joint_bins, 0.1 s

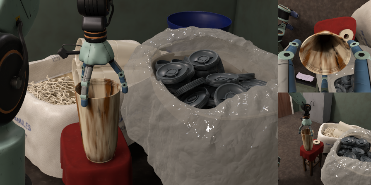R joints -16 38 93 -6 37 16, 493 151 693, 1 0 -100, 100 7 1, 135, tips 0 -77 148, 65 38 149, -65 38 149. Torso joints 134. Camera -340 -392 1184, 80 40 -45, 45 -89 1

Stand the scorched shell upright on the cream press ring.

128 128 128 128 128 128 219 128 131 127 127 127 127 129 127 127 128
